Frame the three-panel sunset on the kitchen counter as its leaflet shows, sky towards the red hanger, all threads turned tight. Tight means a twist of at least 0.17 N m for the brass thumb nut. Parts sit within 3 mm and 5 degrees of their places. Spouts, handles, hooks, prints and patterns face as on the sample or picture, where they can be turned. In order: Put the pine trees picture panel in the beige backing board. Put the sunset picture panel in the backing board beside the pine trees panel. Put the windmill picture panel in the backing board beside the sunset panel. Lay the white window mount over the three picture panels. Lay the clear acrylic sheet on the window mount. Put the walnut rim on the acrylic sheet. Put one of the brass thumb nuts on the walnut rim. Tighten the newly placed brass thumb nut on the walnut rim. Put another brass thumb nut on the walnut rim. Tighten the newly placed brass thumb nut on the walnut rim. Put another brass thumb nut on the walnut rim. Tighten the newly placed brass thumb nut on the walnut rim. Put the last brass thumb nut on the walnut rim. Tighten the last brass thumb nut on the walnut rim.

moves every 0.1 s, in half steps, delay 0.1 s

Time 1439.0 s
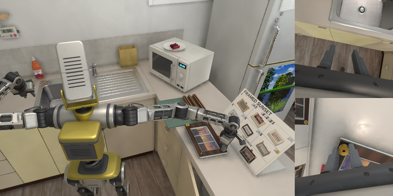C537 R607745438499600500428500431024e539687461 L308685499486587547596500527040e292654407

R500500500500556500500
R500500500500586500500
R500500500500606500500e499492503
R500500500500616500500
R500500500500618500500
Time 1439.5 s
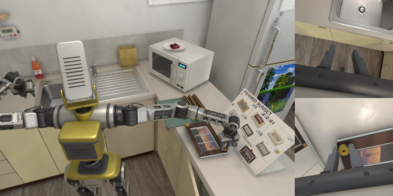C537 R607745438500600500400500493024e539686461 L308685499486587547596500527040e292654407

R500500500500618500500
R500500500500618500500
R500500500498618501500e501490502
R500500500498618501500
R500500500500616500500
